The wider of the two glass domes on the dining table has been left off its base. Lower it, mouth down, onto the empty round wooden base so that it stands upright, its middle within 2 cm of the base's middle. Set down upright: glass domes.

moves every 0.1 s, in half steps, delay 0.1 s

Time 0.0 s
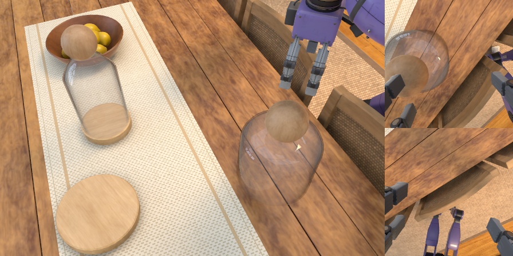C550 R546608503500600500539500592128e606566559 L556630397500600500540500592128e616593343

hold
L501500494503500506500
L501500485506500514500
L502496474510500524500
L503494468514500530500
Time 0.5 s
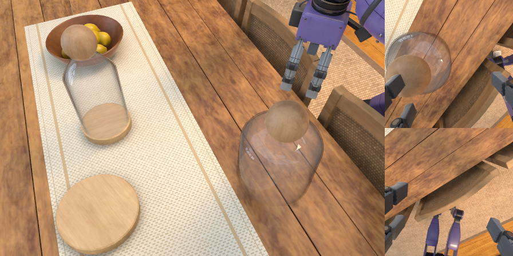C550 R546608503500600500539500592128e606566559 L557630394490599504540500592128e624596340

L504492466516500533500
L504492466515500535500
L504492466513500534500
L506490467514500533500
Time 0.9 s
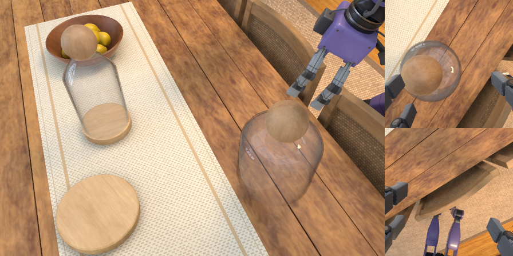C550 R546608503500600500539500592128e606566559 L557629388467593514540500592128e639604337

L504488466516500533500
L504490466516500533500e574576505
L504490466514498533500
L504490466513498534500
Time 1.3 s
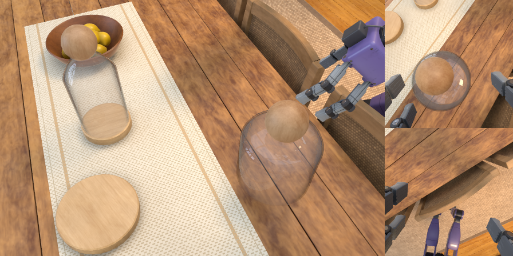C550 R546608503500600500539500592128e606566559 L558626380445580524540500592128e656620337

L502492467515500535500
L502494467516500533500
L499498472512500529500
L494506481510500524500
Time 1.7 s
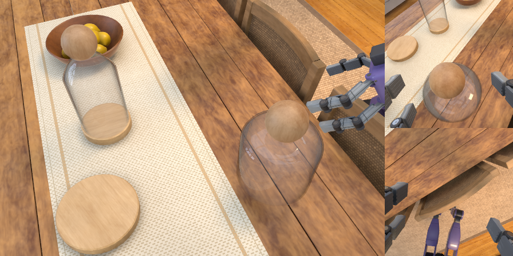C550 R546608503500600500539500592128e606566559 L559625372425557533540500592128e668645343

L493508492507500513500
hold
L500500500500498500500
hold
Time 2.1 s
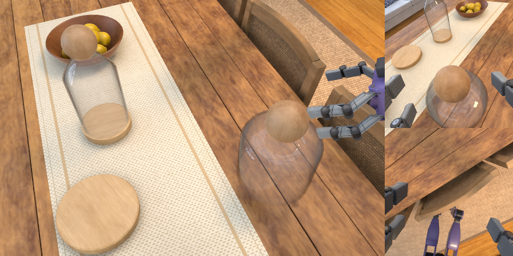C550 R546608503500600500539500592128e606566559 L558626371422552534540500592128e668651345

hold
L492516502
L477542508
L463564514
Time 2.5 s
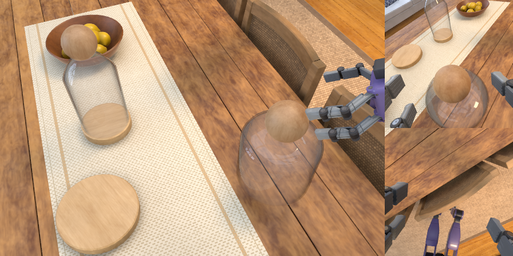C550 R546608503500600500539500592128e606566559 L557628372421552534539500592128e669651345

L455578517
L458574516
L467558514500500500460
L478540511500500500460
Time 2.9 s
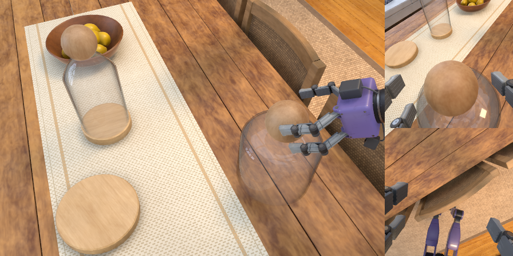C550 R546608503500600500539500592128e606566559 L547645376421552534540500592128e665661348

L486526506500500500460
L491516504500500500460
L497506501500500500460
L500500500500500500474
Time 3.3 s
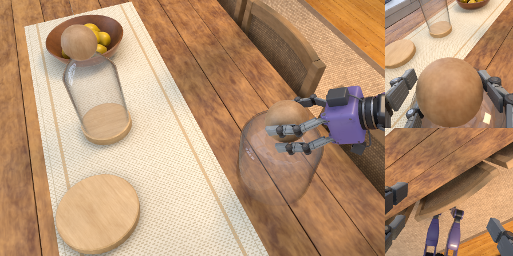C550 R546608503500600500539500592128e606566559 L545649377421551535540500592091e664663349

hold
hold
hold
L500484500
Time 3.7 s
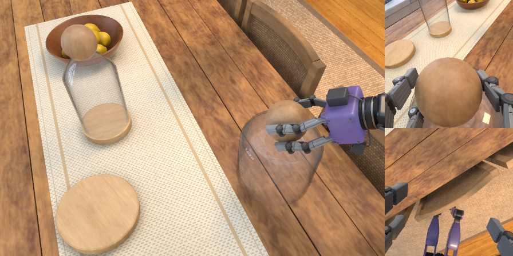C550 R546608503500600500539500592128e606566559 L545649377421551534540500592091e664663349

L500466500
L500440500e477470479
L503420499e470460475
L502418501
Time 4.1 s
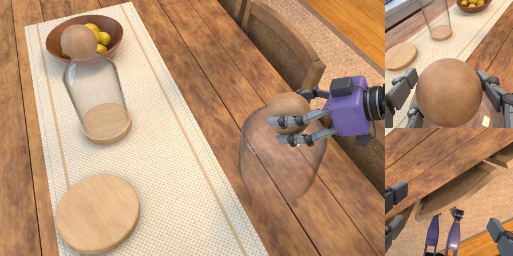C550 R546608503500600500539500592128e606566559 L545638376421552534540500592094e660656345

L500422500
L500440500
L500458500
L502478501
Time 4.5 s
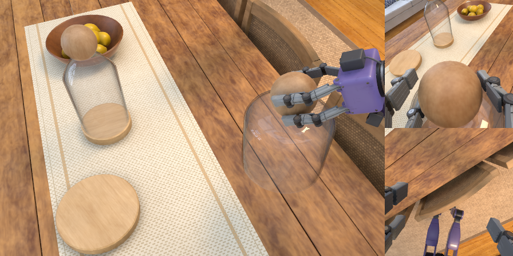C550 R546608503500600500539500592128e606566559 L545626376422552534540499592094e656649341

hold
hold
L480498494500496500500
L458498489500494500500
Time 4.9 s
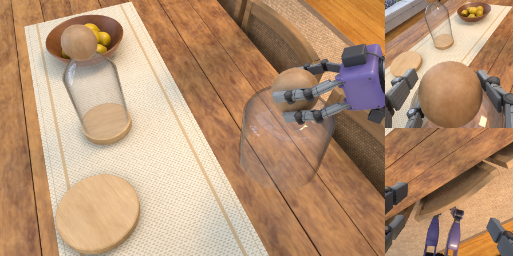C550 R546608503500600500539500592128e606566559 L544624376421551534539500592094e655648341

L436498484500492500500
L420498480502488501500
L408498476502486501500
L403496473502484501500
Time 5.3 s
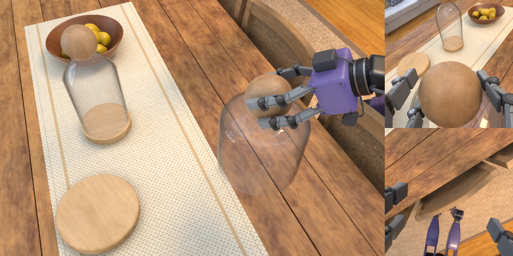C550 R546608503500600500539500592128e606566559 L529624372419551529533498594093e647643339

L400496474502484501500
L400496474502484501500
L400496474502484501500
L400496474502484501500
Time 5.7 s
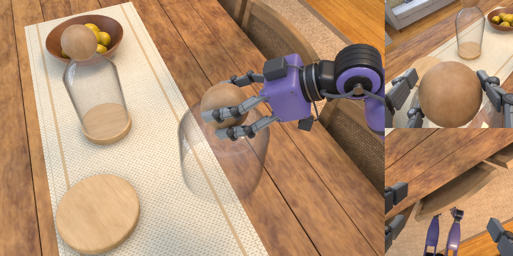C550 R546608503500600500539500592128e606566559 L503624366416550519521497598093e627634338

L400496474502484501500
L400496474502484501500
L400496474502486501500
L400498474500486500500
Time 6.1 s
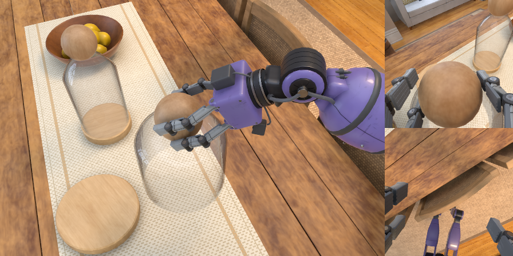C550 R546608503500600500539500592128e606566559 L483625360414550512511495599093e615628340

L400500474500484500500
L402500475502484501500e431432536
L401502477502484501500
L406504477500484500500
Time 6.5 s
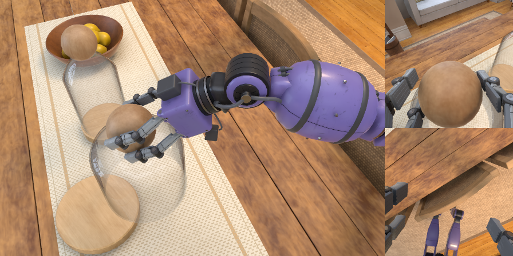C550 R546608503500600500539500592128e606566559 L461626355413550504501493600093e599615346

L426500481499488502500
L450498483499490502500
L461498484500492500500
L461498484498492499500
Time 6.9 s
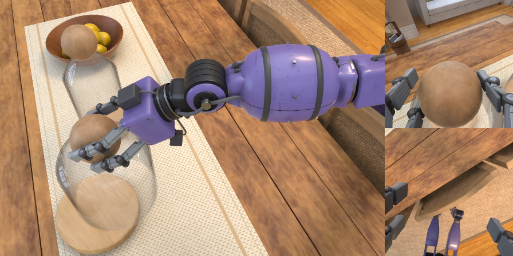C550 R546608503500600500539500592128e606566559 L446628351413549497493492599093e585598359

L456504488498492499500
L456514490500492500500
L458518489500492500500
L468522492
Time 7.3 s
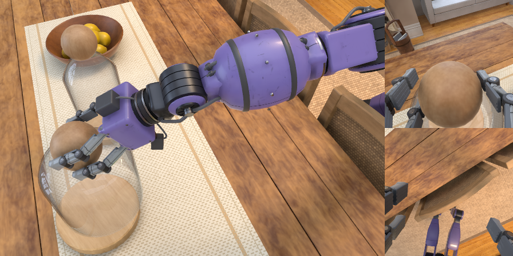C550 R546608503500600500539500592128e606566559 L437630348413549493488492599093e573594374

L480526496
L491526495
L500522496
L502516496
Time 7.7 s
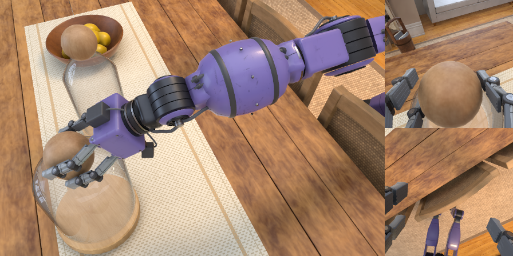C550 R546608503500600500539500592128e606566559 L432637347413549492486492599093e565603382

L503512499
L502508501
L502506501
hold
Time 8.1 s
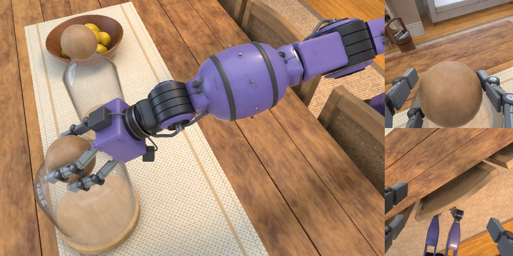C550 R546608503500600500539500592128e606566559 L432639347413549491486493599093e565604382

L501506498
hold
hold
L501508498502500501535
hold
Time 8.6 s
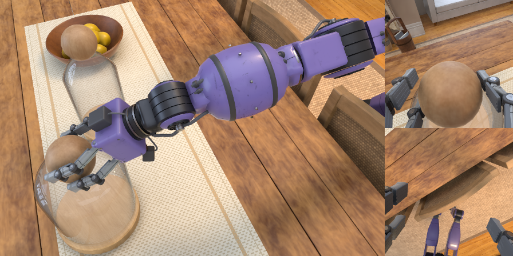C550 R546608503500600500539500592128e606566559 L432639347413549491486493599093e565604382

hold
L502508496
hold
hold
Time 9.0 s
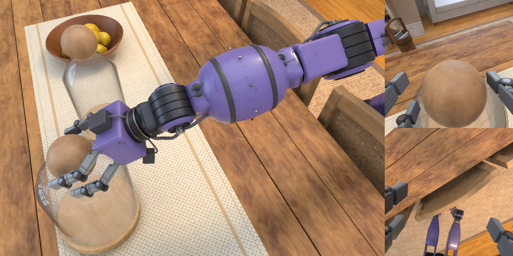C550 R546608503500600500539500592128e606566559 L432640347413549491486492599126e565604382

L504496502
L512480502
L526458502e540448455
L536446505501500498500e550452448
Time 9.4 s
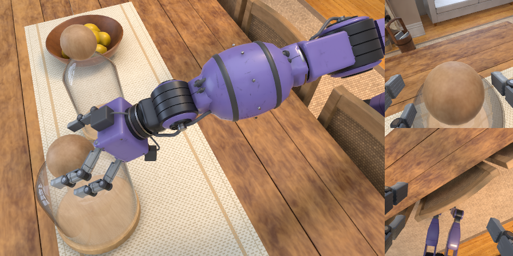C550 R546608503500600500539500592128e606566559 L434637347413549491486492599128e567601379

L539442507e553470442
L539440507e557490440
L546432506
L551422507
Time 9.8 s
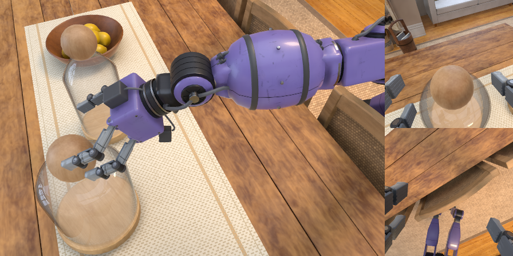C550 R546608503500600500539500592128e606566559 L444622349413549491486492599128e582595363

L549426506
L541438504
L521466502
L504490500
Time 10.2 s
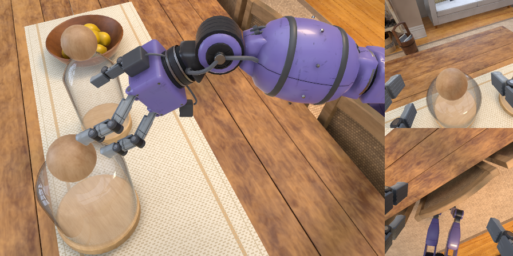C550 R546608503500600500539500592128e606566559 L453609350413549491486492599128e588599357

hold
hold
hold
hold
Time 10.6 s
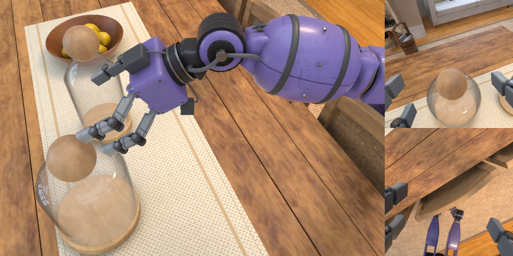C550 R546608503500600500539500592128e606566559 L453609350413549492486492599128e588599356

L500500500
hold
hold
hold
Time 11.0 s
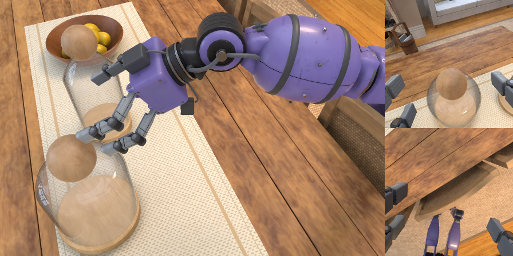C550 R546608503500600500539500592128e606566559 L453608350413549492486492599128e588599356

hold
hold
hold
hold
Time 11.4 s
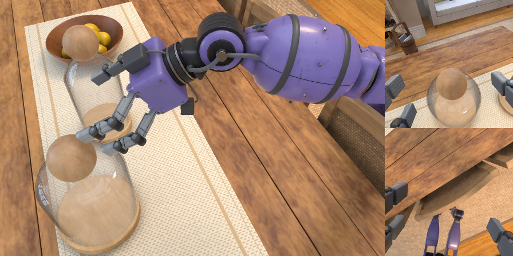C550 R546608503500600500539500592128e606566559 L453609350413549492486492599128e588599356

hold
hold
hold
hold
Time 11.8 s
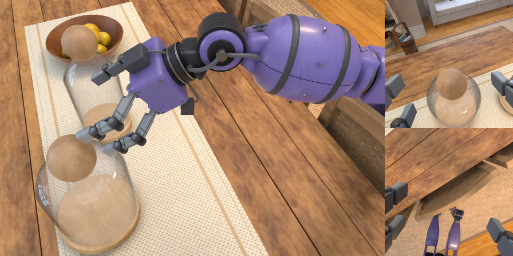C550 R546608503500600500539500592128e606566559 L453609350413549492486492599128e588599356

hold
hold
hold
hold
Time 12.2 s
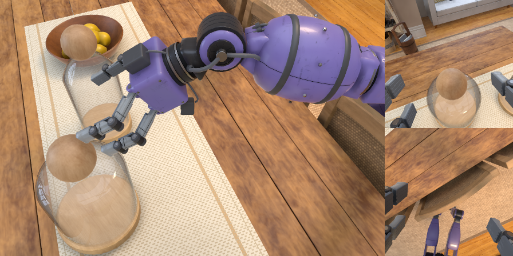C550 R546608503500600500539500592128e606566559 L453609350413549492486492599128e588599356

hold
hold
hold
hold
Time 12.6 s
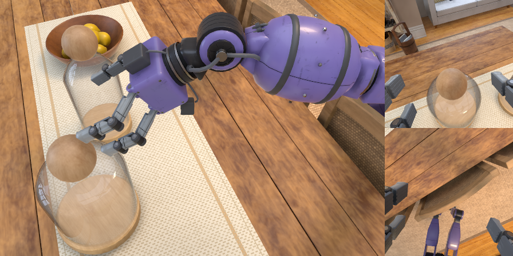C550 R546608503500600500539500592128e606566559 L453609350413549492486492599128e588599356

hold
hold
hold
hold
hold
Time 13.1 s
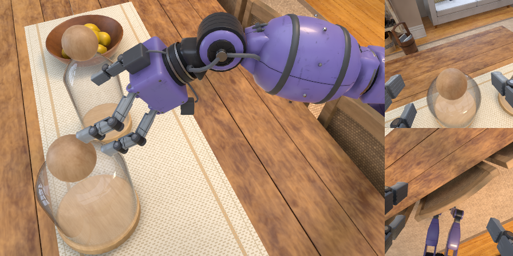C550 R546608503500600500539500592128e606566559 L453609350413549492486492599128e588599356

hold
hold
hold
hold
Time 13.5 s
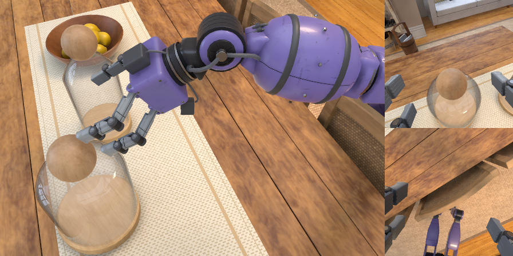C550 R546608503500600500539500592128e606566559 L453609350413549492486492599128e588599356

done
